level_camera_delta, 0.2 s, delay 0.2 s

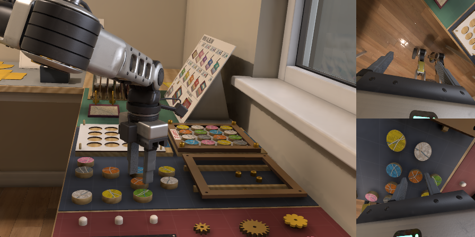R -56 352 802, 0 100 0, 64 0 -77, 45. L -458 135 1252, 0 100 0, 62 0 -79, 110. Base. Camera 384, 2 27 96, 100 -7 0

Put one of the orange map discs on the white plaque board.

R500506501500500500500 L500500500 B500500500
